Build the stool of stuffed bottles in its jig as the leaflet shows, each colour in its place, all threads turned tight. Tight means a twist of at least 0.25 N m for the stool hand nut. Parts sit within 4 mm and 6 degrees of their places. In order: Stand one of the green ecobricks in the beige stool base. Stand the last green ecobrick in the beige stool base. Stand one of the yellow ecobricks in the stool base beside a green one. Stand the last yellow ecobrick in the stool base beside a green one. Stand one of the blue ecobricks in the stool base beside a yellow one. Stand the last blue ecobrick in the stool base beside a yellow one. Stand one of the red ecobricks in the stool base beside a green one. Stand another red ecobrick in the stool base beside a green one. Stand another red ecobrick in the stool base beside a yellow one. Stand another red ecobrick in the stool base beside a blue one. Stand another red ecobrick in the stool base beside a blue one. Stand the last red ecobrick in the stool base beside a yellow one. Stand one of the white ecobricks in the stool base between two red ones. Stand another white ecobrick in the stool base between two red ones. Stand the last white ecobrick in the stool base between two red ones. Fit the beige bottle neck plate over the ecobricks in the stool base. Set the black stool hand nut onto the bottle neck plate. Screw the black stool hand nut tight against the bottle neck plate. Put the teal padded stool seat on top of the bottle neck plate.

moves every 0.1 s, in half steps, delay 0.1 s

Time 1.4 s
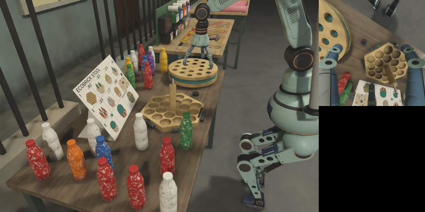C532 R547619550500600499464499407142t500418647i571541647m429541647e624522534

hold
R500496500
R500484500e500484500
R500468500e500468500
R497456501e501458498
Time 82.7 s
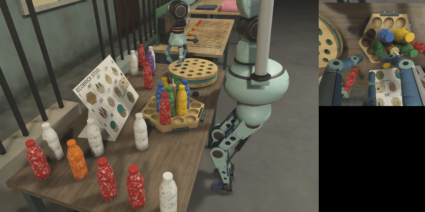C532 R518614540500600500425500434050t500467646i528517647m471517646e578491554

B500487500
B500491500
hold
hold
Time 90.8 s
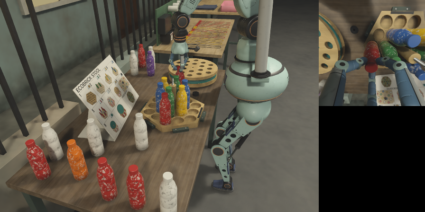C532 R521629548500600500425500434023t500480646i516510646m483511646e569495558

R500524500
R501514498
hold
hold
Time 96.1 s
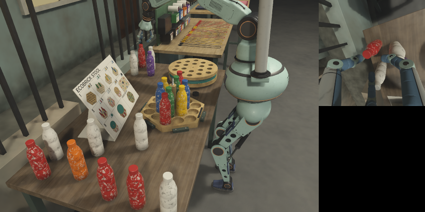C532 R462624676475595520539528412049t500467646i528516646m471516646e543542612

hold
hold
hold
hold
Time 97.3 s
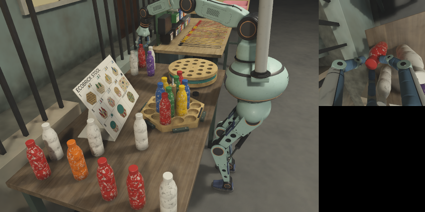C532 R456636679475595520540529413036t500475646i523514646m478513646e540557615

Rt500506498i492495497m508496497
Rt500510496i487492494m513493494
Rt500515494i482490491m518490491
Rt500513495i485490492m513492493
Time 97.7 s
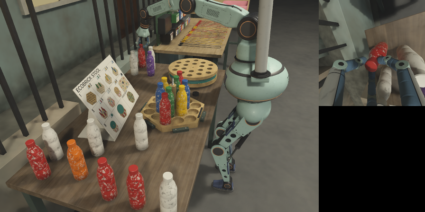C532 R456637680474595520540530413026t500478645i519512645m483510645e539558616

Rt500509496i488492494m509495495
hold
hold
R504472497
R507442492
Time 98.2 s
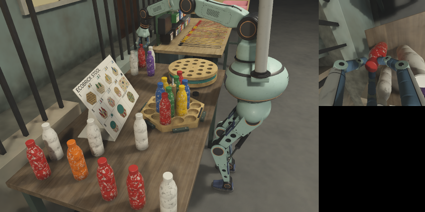C532 R456637680474594520540530413025t500479645i519512645m484510644e539558616

R510414485
R512400474t500510496i487490493m512493495
R512394461t500512495i485489492m514492493
R511402449t500514494i483488490m516491492
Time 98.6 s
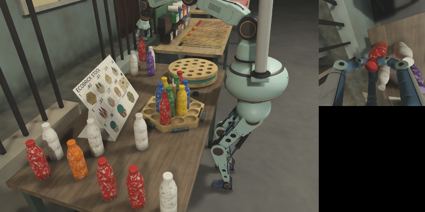C532 R458620676474594521540530413025t500479645i519512645m484510644e542544612

R510412435m515491491
R508422422i482488490
R506432410
R505446403498500499500
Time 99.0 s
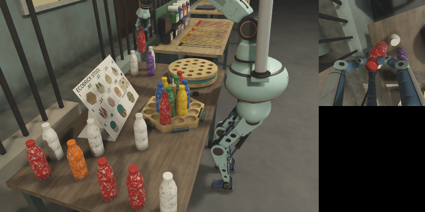C532 R461600662474594521540530413024t500479645i519511645m485509644e548525602

R502460396
R501468394
R503474390
R505478389
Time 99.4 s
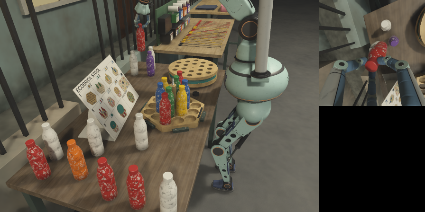C532 R462590640474594520540530413024t500479645i519511645m484509644e553512589

R508482388
R513484389
R518484391
R521486389
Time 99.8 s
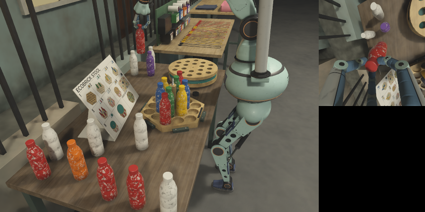C532 R464587615474594521540530413024t500479645i519511645m484509644e559504578

R524488392
R528490394497500501500
R533494393
R537496395
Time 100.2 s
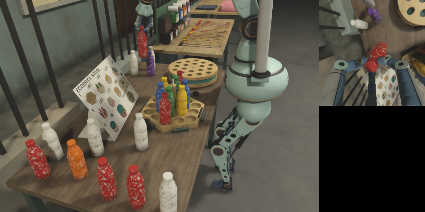C532 R469584591474594520540530413024t500479645i519511645m484509644e567497568

R539496394i483487490
R541498395
R543500396
R544500397
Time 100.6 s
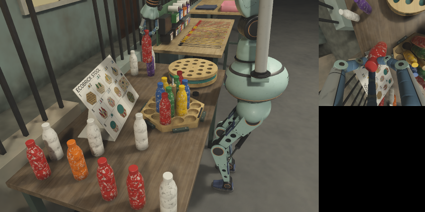C532 R478583568474594520539530413024t500479645i519511645m485509644e574493562

R540498406
R534498416
R525500436
R517500459
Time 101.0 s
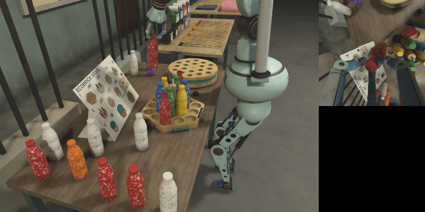C532 R487583547474594520539530413024t500479645i519511645m485509644e579491557

R509500480
hold
hold
R500500500500498500500
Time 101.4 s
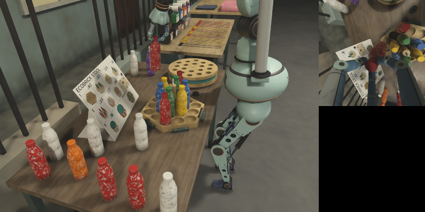C532 R489584542474595520540529413024t500479645i519511645m485509644e580491556

hold
hold
hold
R502520501499500497500
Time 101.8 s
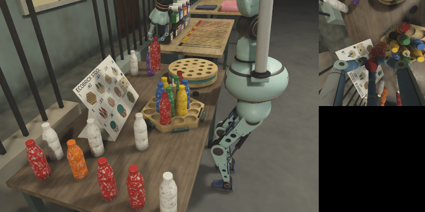C532 R489584541474595520540529413024t500479645i519511645m485509644e580491556

R504544502498500495500
R502566501499500493500
R503580499499500493500
R503588499500500496500
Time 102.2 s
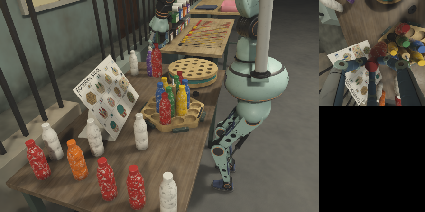C532 R490595542478596519542527413024t500479645i519511645m485509644e576493555

R502592501
R502596501
R501592498
R501580498
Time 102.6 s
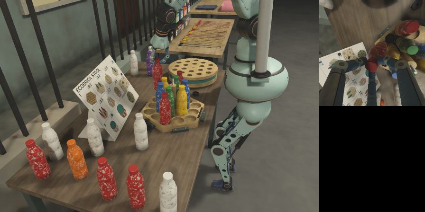C532 R490616542479596520542527413024t500479645i519511645m485509644e566498552

R503566499
R502550501
R500538500
R500530500
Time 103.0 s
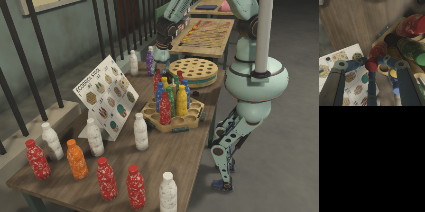C532 R490629542479596520542527413024t500479645i519511645m485509644e557504549

R503526499t501515493i484487490m514492492
R502526501t500515493i482491491m516493492
hold
hold
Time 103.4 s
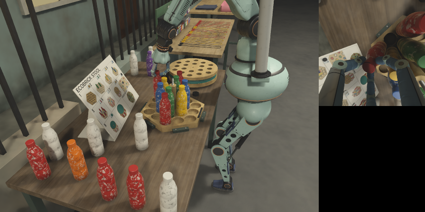C532 R490631541479596519542527413025t500476646i518508643m483506643e555505549

hold
R500502504
R500486504
R498478504
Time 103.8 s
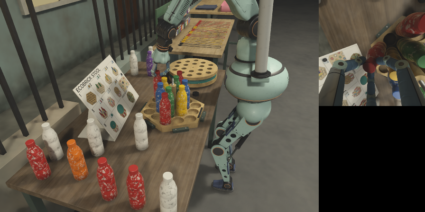C532 R490631541480596519542526413024t500477646i518509644m484507643e555505549

R499472502m515491491
R500482500
hold
hold
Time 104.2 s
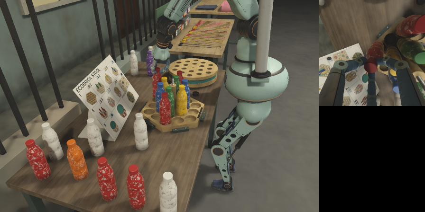C532 R490627542479596519542527413023t500478646i517510644m484508644e558503550

hold
Rt500514494m515489491
hold
hold
R496506498494500494500
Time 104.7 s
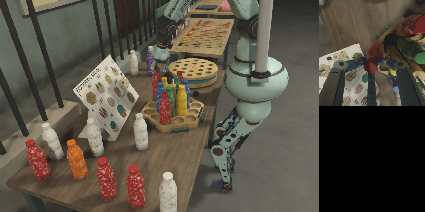C532 R490627542479596519542527413023t500478646i517510644m484508644e558503550

R492514498490500490500
R494524499491500491500
R498528499
R500526500
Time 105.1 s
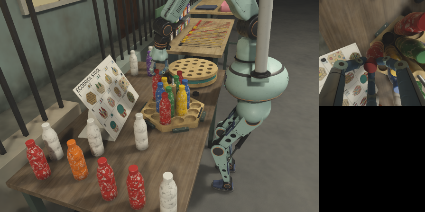C532 R489630541485598514543520412023t500478646i517510644m484507644e555506550

R500522500i483490490
R500514500
hold
hold
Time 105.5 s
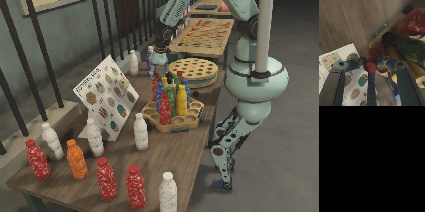C532 R489635541485598514543519412023t500478646i516510644m484507644e552508550

hold
Rt500507497i491495496m508495496
Rt500501500i499500500m501500500
Rt500498500i502501500m498501500
Rt500498500i502501500m498501500
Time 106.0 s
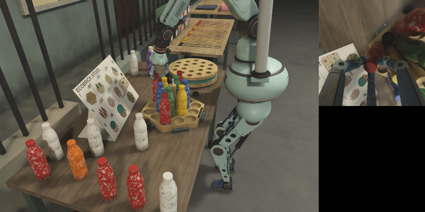C532 R489635541485598514543519412025t500477646i517510645m483508644e552508550

hold
hold
hold
hold
R500498500
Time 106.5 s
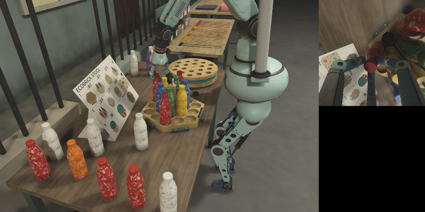C532 R489635541485598514543519412029t500475646i519511645m481509644e552508550

hold
hold
hold
R500482500t500493500i507504501m493505501
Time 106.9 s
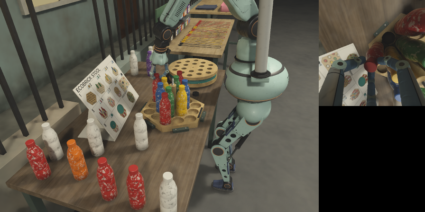C532 R489634541485598514543519412029t500475646i519511645m481509644e552508550

R500464500i508504501m492506502
R500452500t500493500i508504501m492506502
R500448500i505502501m495504501
R500456500m497503501
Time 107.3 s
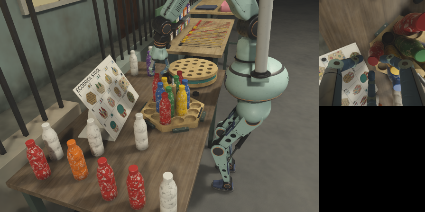C532 R489626541484598514543519412045t500468646i526515646m474514646e556505551

R500470500i502501501
R500486500
hold
R500500500
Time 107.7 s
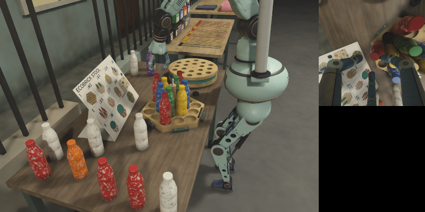C532 R489621541485598514543519412049t500467646i529516647m472516646e560502552

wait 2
B500502500
B500504500
B500506500
B500508500
